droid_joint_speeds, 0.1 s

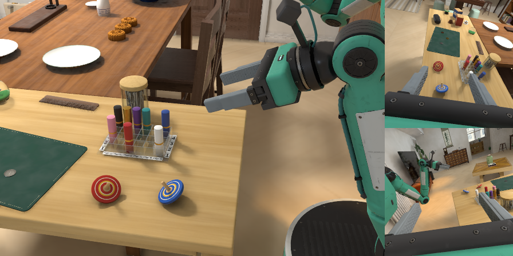R joints 15 53 4 117 -46 69 -46, 471 -260 321, 9 99 -7, 99 -10 -13, 110. L joints 15 27 22 139 -134 93 5, 520 360 274, 87 -21 -45, -21 -98 5, 77. Torso joints 572. Camera 500 916 564, 10 -83 -55, -99 -13 1

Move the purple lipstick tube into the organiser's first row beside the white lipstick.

[0.01, 0.01, 0.00, 0.01, 0.00, -0.01, 0.01, 0.00, 0.51, 0.24, -1.07, -0.37, -0.41, 0.14, 0.66, 0.36, -0.004]
